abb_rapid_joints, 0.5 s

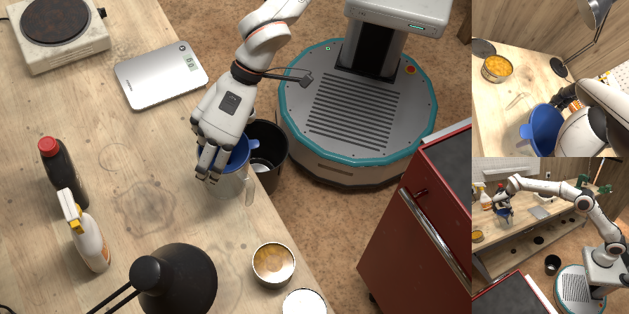R joints 16 45 51 -17 53 -23, 857 -235 1057, -2 -15 -99, 99 -16 1, 111, tips 21 3 177, 34 135 178, 9 135 178, -14 57 86, -30 57 78. Torso joints 515. Camera 1459 8 2148, -47 -17 -86, -33 94 -1
MoveAbsJ [16.5,45.5,50.9,-17.2,52.9,-22.6], vmax, fine, tool0;
g_MoveTo 110.8;
Set_thumb [21.4,2.9,177.0];
Set_index [33.7,134.7,178.4];
Set_middle [9.2,135.4,178.2];
Set_ring [-13.7,56.9,86.5];
Set_little [-29.6,56.5,77.6];
Set_torso [514.7];

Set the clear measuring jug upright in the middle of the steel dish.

MoveAbsJ [16.5,45.5,46.6,-18.5,58.0,-24.5], vmax, fine, tool0;
g_MoveTo 96.4;
Set_thumb [22.3,21.8,177.8];
Set_index [32.8,125.2,179.4];
Set_middle [9.2,125.9,178.1];
Set_ring [-14.6,58.6,81.1];
Set_little [-30.2,58.4,72.6];
